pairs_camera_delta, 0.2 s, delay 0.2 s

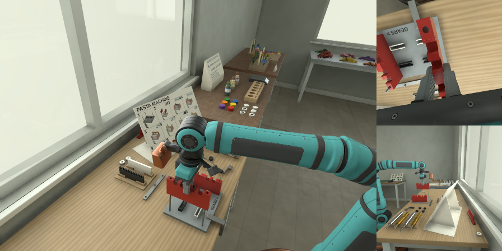R 0 211 731, -6 85 53, -42 46 -78, 16. Base. Camera 740, 6 -85 -53

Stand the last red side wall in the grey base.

position x=-1 y=+6 z=+4 rotation rx=-0.2 ry=-0.2 rz=+0.3 grip=-16
